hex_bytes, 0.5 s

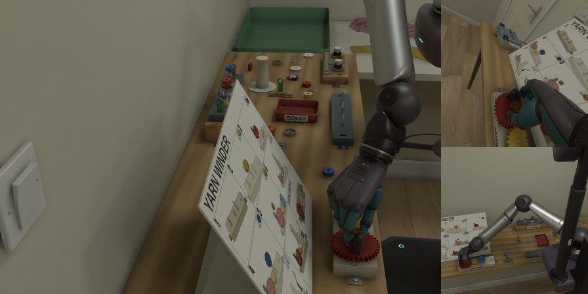R 218 622 799, 0 100 -1, -72 -1 -69, 9, tips 15 33 124, 15 68 125, 6 45 63, -10 42 56, -22 42 51. Base. Camera 673, -2 48 88, 100 3 0

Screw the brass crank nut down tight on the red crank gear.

80780A8008127F2A93FFF800800800800800800800800800800800800800800800800800800
